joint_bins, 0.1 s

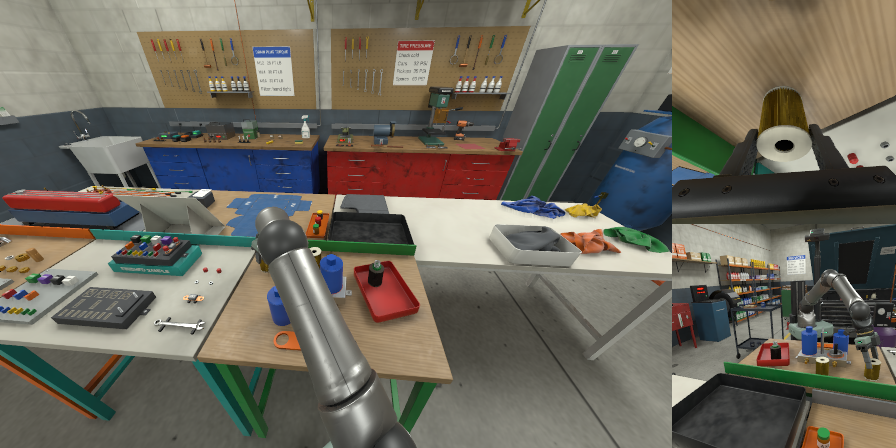R joints -1 53 -12 66 26 47 -43, 766 -38 69, 32 13 -94, -38 92 0, 57. Torso joints 512. Base. Camera 7 101 694, 70 -46 -55, -54 -84 0

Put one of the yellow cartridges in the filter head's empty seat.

127 126 126 128 127 129 133 119 128 128 128 128
